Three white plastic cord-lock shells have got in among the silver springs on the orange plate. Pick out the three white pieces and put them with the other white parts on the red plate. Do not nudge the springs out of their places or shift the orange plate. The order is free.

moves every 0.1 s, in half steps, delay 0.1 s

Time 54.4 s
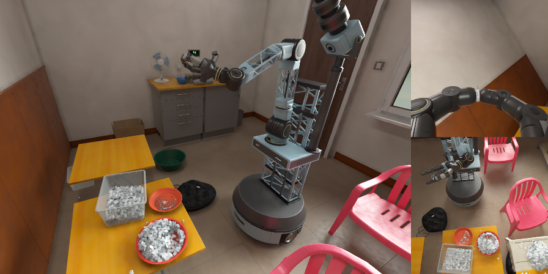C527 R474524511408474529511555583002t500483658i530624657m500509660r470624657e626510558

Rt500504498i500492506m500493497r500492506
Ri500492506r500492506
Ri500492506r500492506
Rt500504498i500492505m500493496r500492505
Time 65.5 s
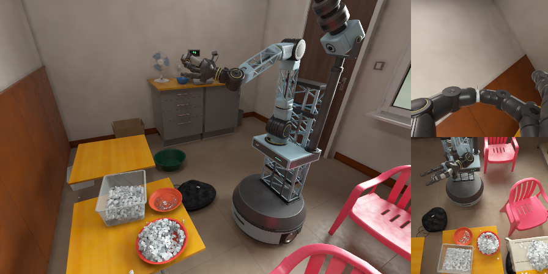C527 R474524511408474529511555583000t500484657i530595676m500508659r470595676e626510558

hold
hold
hold
hold
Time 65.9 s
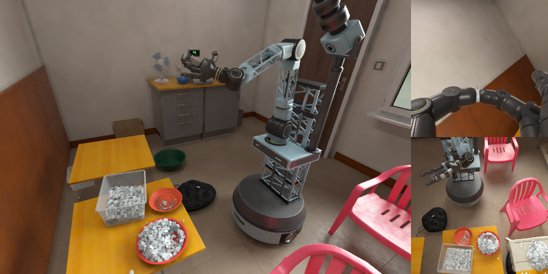C527 R474524511408474529511555583000t500484657i530595676m500508659r470595676e626510558

hold
hold
hold
hold
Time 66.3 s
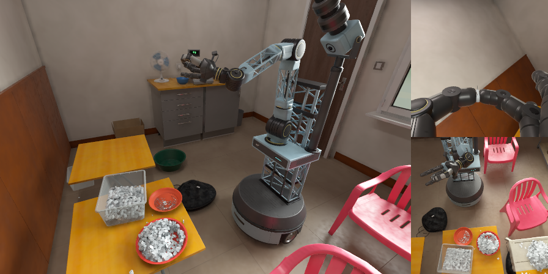C527 R474524511408474529511555583000t500484657i530595676m500508659r470595676e626510558

R491520492494498495500
R482542481489496491500
R469568468483496486500
R463584461478494482500
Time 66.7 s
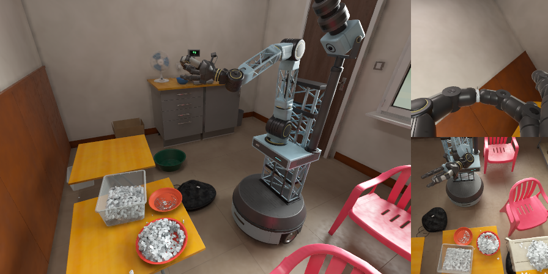C527 R473527510407477529511557581000t500484657i530595676m500508659r470595676e624511556

R457594457475494480500
R459596456473494479500
R463598455473494479500
R469598455473494479500
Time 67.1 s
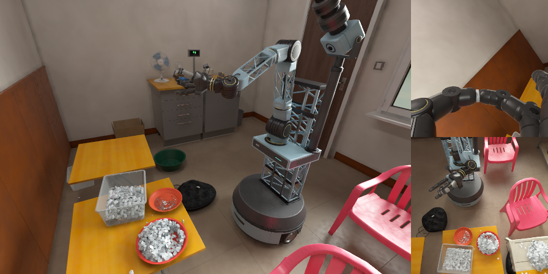C527 R464546501404494528516569570000t500484657i530595677m500508659r470595676e616512549

R471598454473496479500
R473600454473496479500
R477598453473496479500
R480600454472498477500
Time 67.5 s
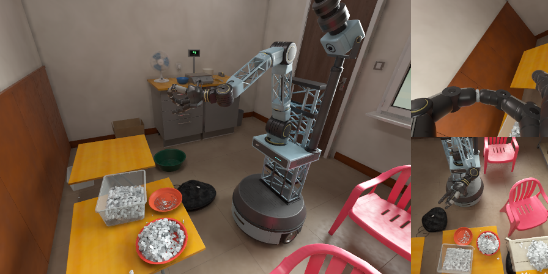C527 R458567491404513524525579556000t500484657i530595677m500508659r470595676e607515542

R483600453472500477500
R487600452470500478500
R491600450471500480500
R491600450471502480500
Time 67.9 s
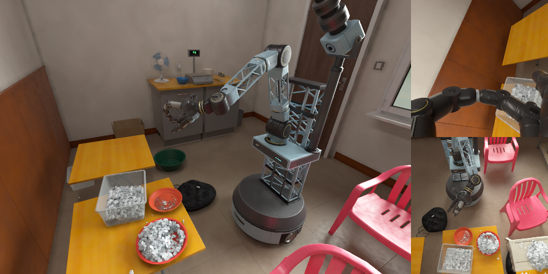C527 R454585483406529520535584542000t500484657i530595677m500508659r470595677e598518536

R493602450470504478500
R497600451468504478500
R501598449468504478500
R503600447468506478500
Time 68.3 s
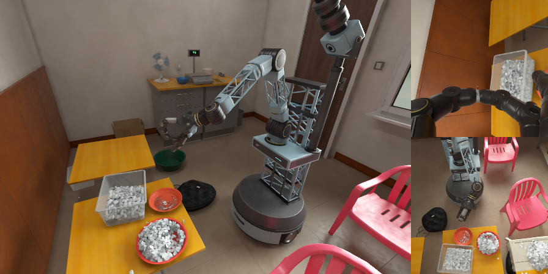C527 R453609471413547514549585520000t500484657i530595677m500508659r470595677e590523530

R503598447468508478500
R505596448468508478500
R509594447468508478500
R511594448468510476500
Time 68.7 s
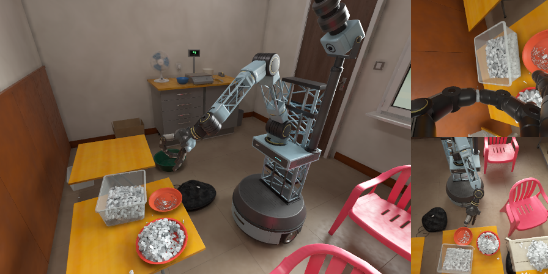C527 R453629460421561506561579499000t500484657i530595677m500508659r470595677e581529524

R513592446468512476500
R513590448468512478500
R514586450469512480500
R516582449470514478500
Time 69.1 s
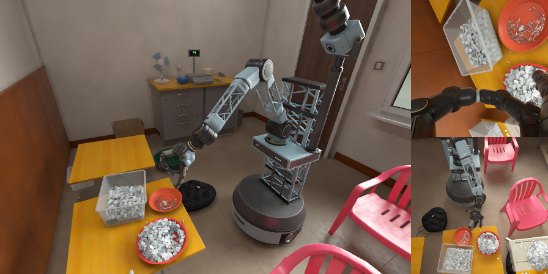C527 R456648449432573497571566477000t500484657i530595677m500508659r470595677e572535520

R516580449470516478500
R516580449470516478500
R516576451471516480500
R517572453471516480500
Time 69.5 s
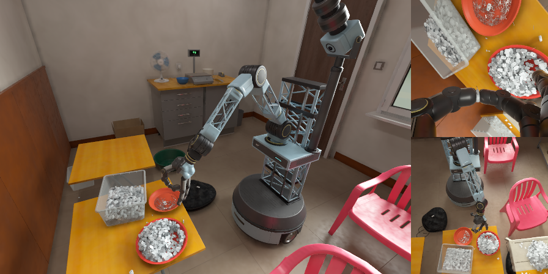C527 R459665438442581488576548456000t500484657i530595677m500508659r470595677e564543516

R517570453471518480500
R517568453471520480500
R518568455473520479500
R516566455473520479500
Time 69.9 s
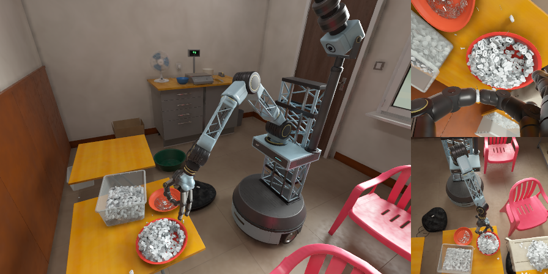C527 R463680428452585479574527438000t500484657i530595677m500508659r470595677e556551513

R514562456473520479500
R512560459473522481500
R511558461473522481500
R513562460475520480500
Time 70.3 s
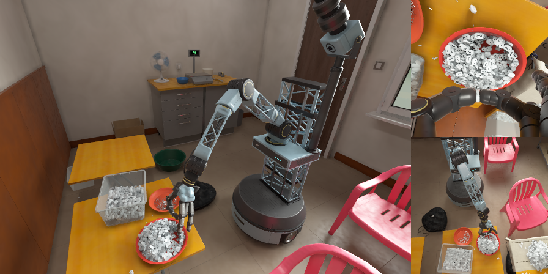C527 R466693419460586470566504425000t500484657i530595677m500508659r470595677e549560510

R506578465481516485500
R499592471486512490500
R495588478
R493568490496502499500
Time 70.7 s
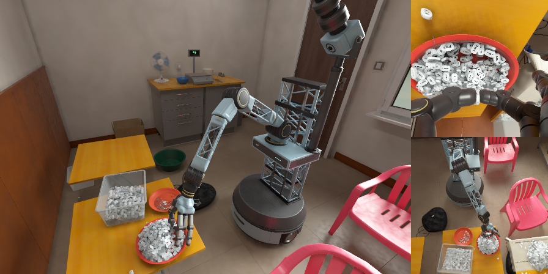C527 R467708411465586463555487418000t500484657i530595677m500508659r470595677e543571506

R496546493
R497534497
R498516499
hold
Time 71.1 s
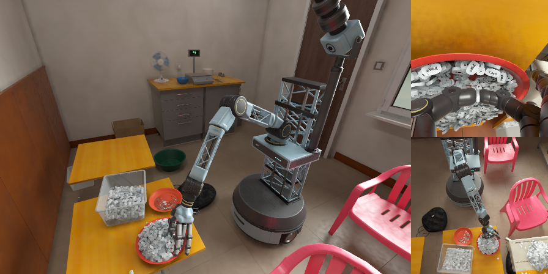C527 R466719409465585461554485417000t500484657i530595677m500508659r470595677e541579501

hold
hold
hold
hold
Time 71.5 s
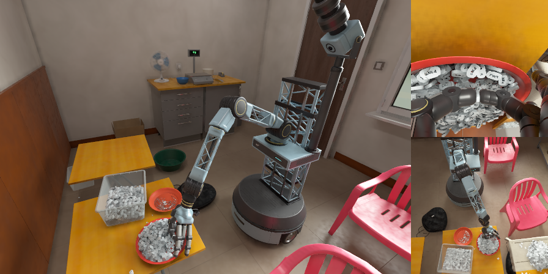C527 R466720409465585461554485418000t500484657i530595677m500508659r470595677e541580501

hold
hold
hold
hold
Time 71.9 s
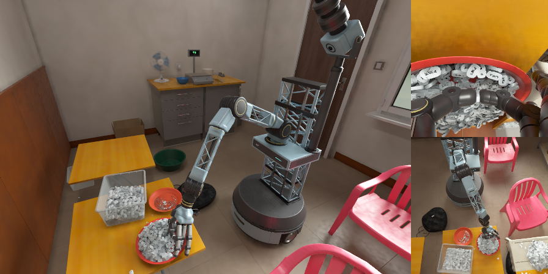C527 R466720409465585461555485418000t500484657i530595677m500508659r470595677e541580501

hold
hold
hold
hold
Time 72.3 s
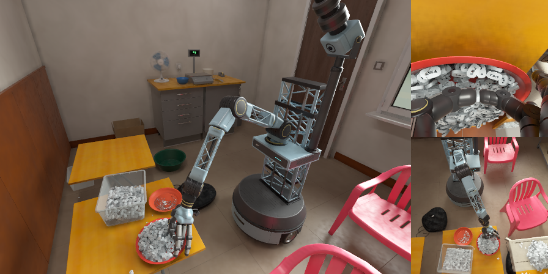C527 R466720409465585461555485418000t500484657i530595677m500508659r470595677e541579501

hold
hold
hold
hold
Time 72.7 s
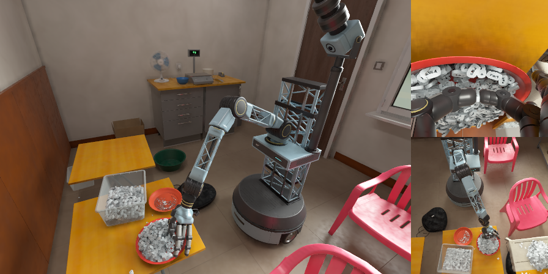C527 R466720409465585461555485418000t500484657i530595677m500508659r470595677e541579501

hold
hold
hold
hold
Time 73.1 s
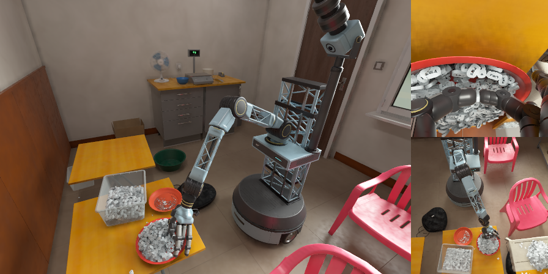C527 R466720410465585461555485418000t500484657i530595677m500508659r470595677e541580501

hold
hold
hold
hold
hold
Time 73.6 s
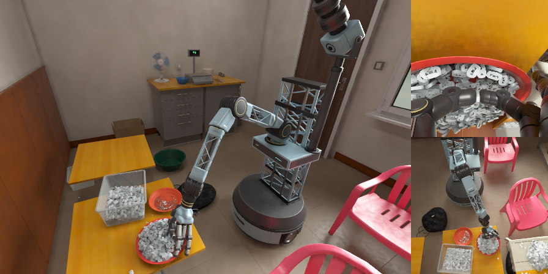C527 R466720409465585461555485418000t500484657i530595677m500508659r470595677e541580501

hold
hold
hold
hold
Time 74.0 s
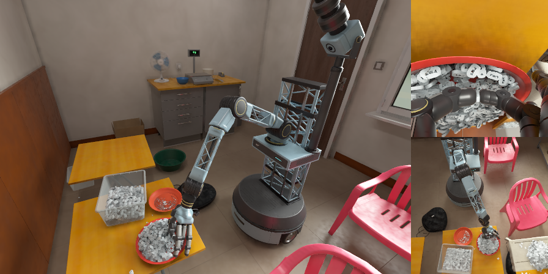C527 R466720409465585461555485418000t500484657i530595677m500508659r470595677e541580501

R500504500t500503499m500495498
R500508500t500501500m500499500
R500508500t500499500m500501500
hold
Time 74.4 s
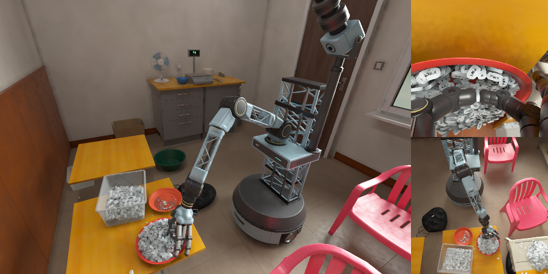C527 R466721409465585461554485418001t500484657i530595677m500508660r470595677e540580501

Rt500499499m500501499
R500496500t500499499
R500490500t500495499m500504499
R501484502t500490501i500514493m500511500r500514493
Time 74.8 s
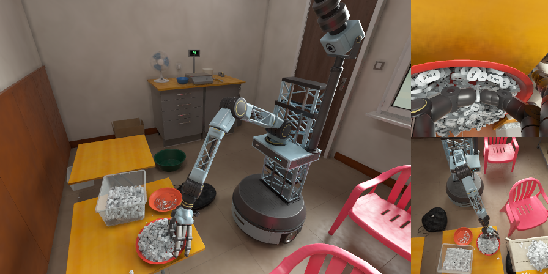C527 R466721409465585461555485418004t500483657i530595677m500510660r470595677e540580501

R504474505t500493501i500519490r500519490
R508462512t500497501i500518489m500507501r500518489
R515448523t500501500i500512491r500512491
R521446529t500502500i500510492r500510492
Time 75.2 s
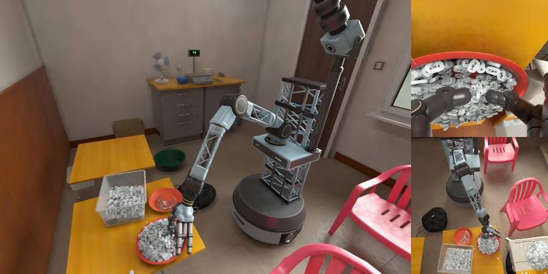C527 R467716411465585461554485418021t500476658i530611668m500520660r470611668e542576503

R517464520i500510492r500510492
R507486508
Ri500504496r500504496
hold
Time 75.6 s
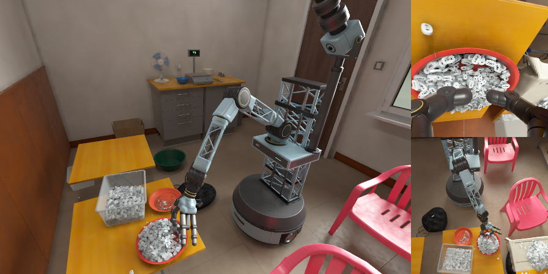C527 R470709415465585461555485418020t500477657i530622659m500520660r470622659e544568506

hold
hold
hold
hold
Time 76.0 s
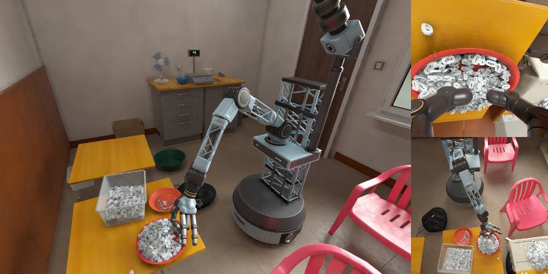C527 R469709415465585461554485418020t500477658i530624657m500520660r470624657e544569507

hold
hold
hold
hold
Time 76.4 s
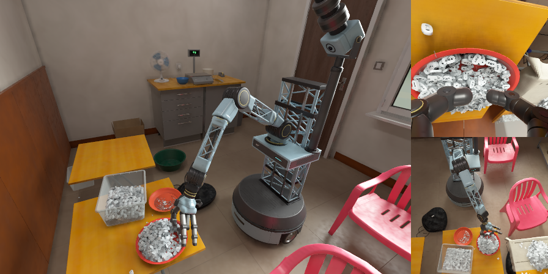C527 R469709415465585461554485418020t500477658i530624657m500520660r470624657e544569507

hold
hold
hold
hold
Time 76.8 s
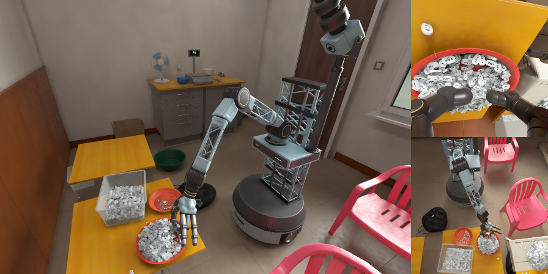C527 R469709415465585461554485418020t500477658i530624657m500520660r470624657e544569507

hold
hold
hold
hold
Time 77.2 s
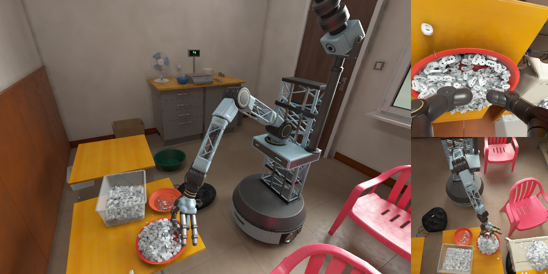C527 R469709415465585461554485418020t500477658i530624657m500520660r470624657e544569507

hold
hold
hold
hold
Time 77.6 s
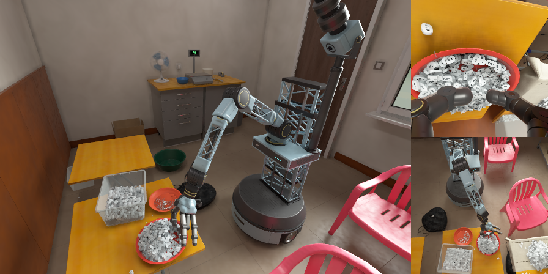C527 R469709415465585461554485418020t500477658i530624657m500520660r470624657e544569507

hold
hold
hold
hold
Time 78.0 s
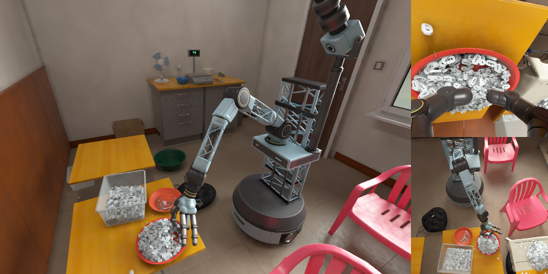C527 R469709415465585461554485418020t500477658i530624657m500520660r470624657e544569507

hold
hold
hold
hold
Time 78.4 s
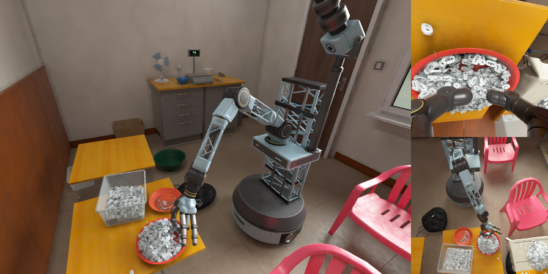C527 R469709415465585461554485418020t500477658i530624657m500520660r470624657e544569507

hold
hold
hold
hold
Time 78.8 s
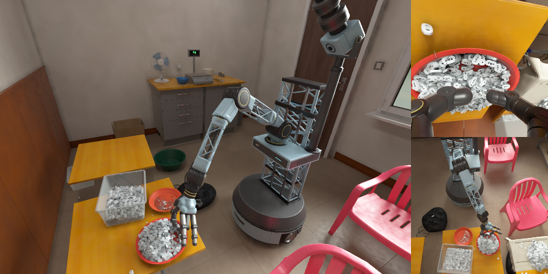C527 R469709415465585461554485418020t500477658i530624657m500520660r470624657e544569507

hold
hold
hold
hold
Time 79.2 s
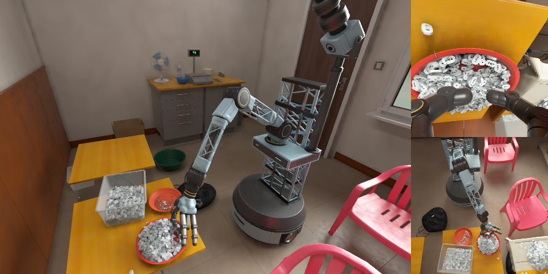C527 R469709415465585461554485418020t500477658i530624657m500520660r470624657e544569507

hold
hold
hold
hold
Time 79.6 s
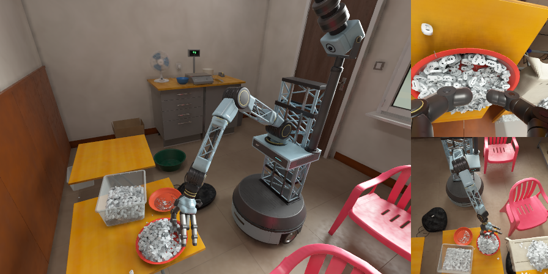C527 R469709415465585461554485418020t500477658i530624657m500520660r470624657e544569507

hold
hold
hold
hold
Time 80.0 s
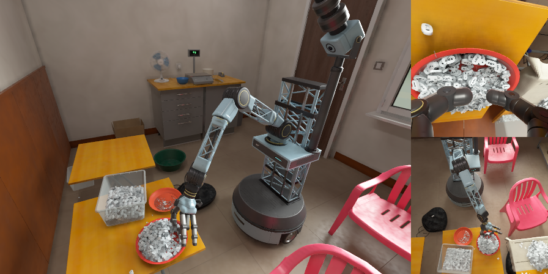C527 R469709415465585461554485418020t500477658i530624657m500520660r470624657e544569507

hold
hold
hold
hold
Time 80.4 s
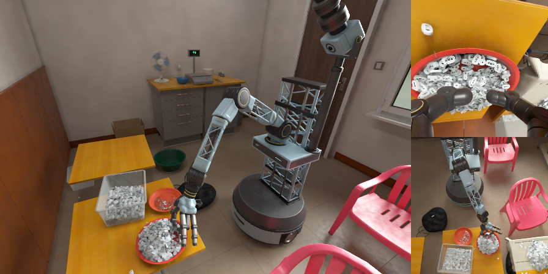C527 R469709415465585461554485418020t500477658i530624657m500520660r470624657e544569507

hold
hold
hold
hold
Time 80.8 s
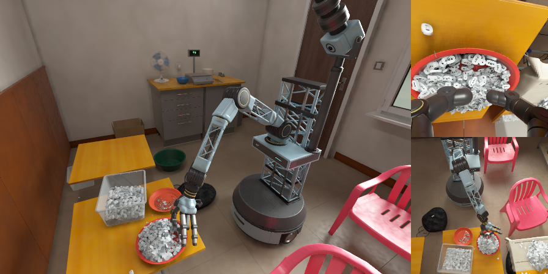C527 R469709415465585461554485418020t500477658i530624657m500520660r470624657e544569507

hold
hold
Re505498494
Re509496489
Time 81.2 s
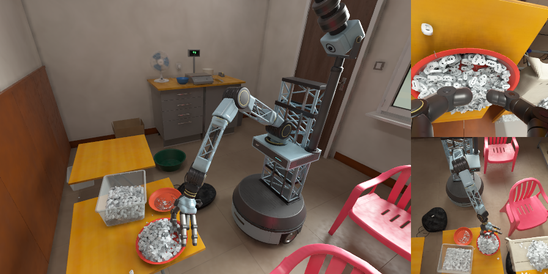C527 R469709415465585461554485418020t500477658i530624657m500520660r470624657e544569507

Re512496486
Re512496486
Re512498486
hold
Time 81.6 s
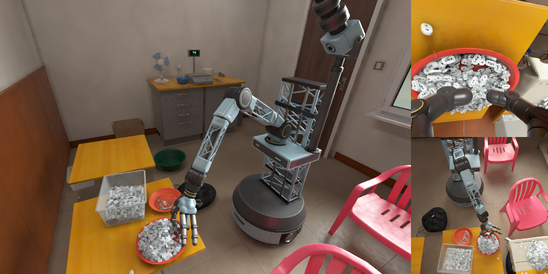C527 R470709414465585461555485418020t500477658i530624657m500520660r470624657e546568504

Re510498486
hold
Re512498486
hold
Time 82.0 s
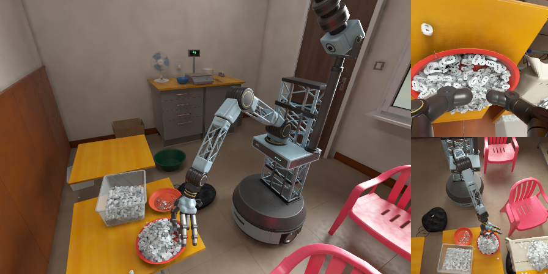C527 R470709414465585461555485418020t500477658i530624657m500520660r470624657e548568502

Re512498486
hold
Re512498486
R500500506500496500500t500499500m500501500
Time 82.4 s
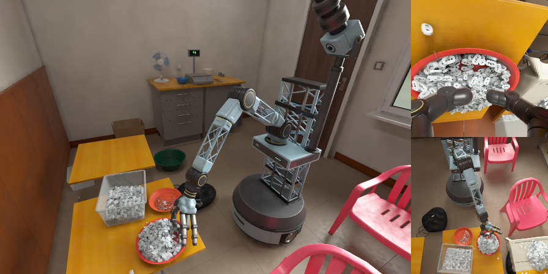C527 R470709415465585461555485418020t500477658i530624657m500520660r470624657e550567500

R504500511501492502500
R506500525501484504500
R511498534500476506500
R512498546500468506500
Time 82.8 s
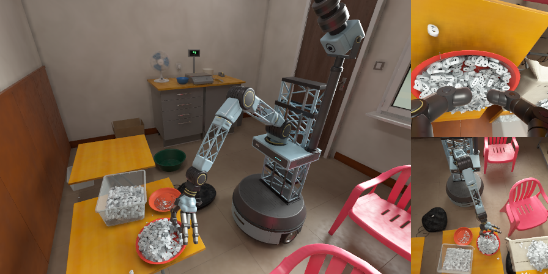C527 R470709417466585460559486421021t500477658i530624657m500521660r470624657e549566502

R513498550500464506500
R514500552500462506500
R514498554500462506500
R514500554500462506500
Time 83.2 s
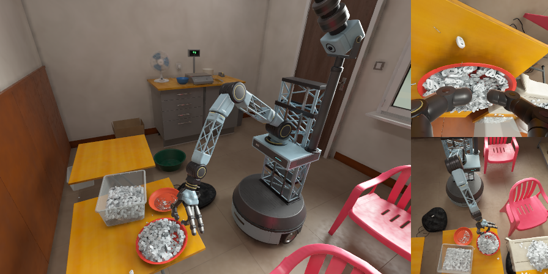C527 R473709426472584453577490437022t500476658i530624657m500521660r470624657e539565521

R514500552498460507500e449522614
R510510547498460507500e448536610
R505524536500460506500
R497534526500464506500
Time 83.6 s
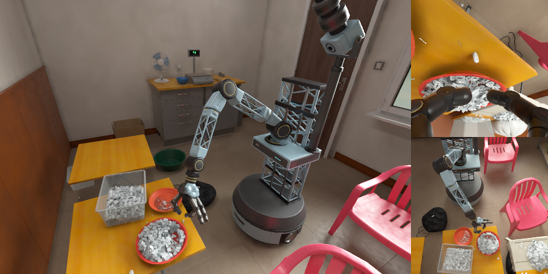C527 R476709435479583448590495456022t500476658i530624657m500521660r470624657e530568541

R496534516499470504500
R498528513499476502500
R496522507499482502500
R497516505499488502500
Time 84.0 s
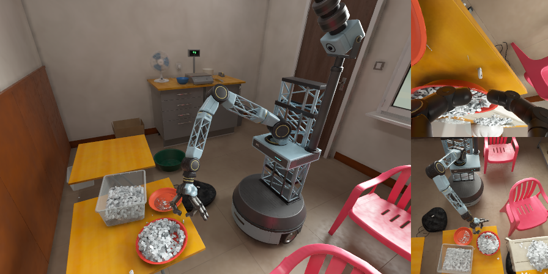C527 R476715440489582444598499480022t500476658i530624657m500521660r470624657e522580554

hold
hold
hold
R500500500
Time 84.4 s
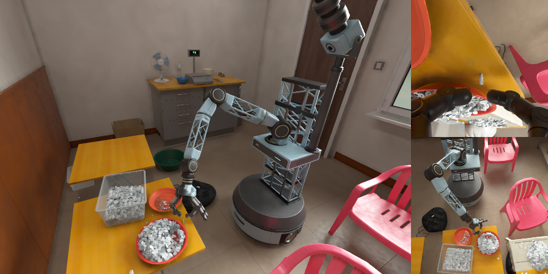C527 R476717441491582443599500485022t500476658i530624657m500521660r470624657e520583557

hold
hold
hold
hold
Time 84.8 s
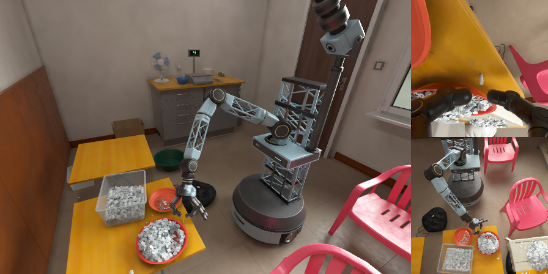C527 R476718441491582443599500485022t500476658i530624657m500521660r470624657e520584557

hold
hold
hold
hold
